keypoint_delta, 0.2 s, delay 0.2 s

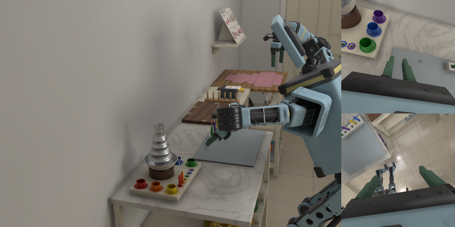R 591 480 2138, 0 100 -1, 58 0 81, 110. L 160 778 1727, -64 73 23, 34 0 94, 23. Base. Camera 1676, -1 34 94, 100 4 0

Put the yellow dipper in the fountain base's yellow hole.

R500500500500500500500500500 L537494597
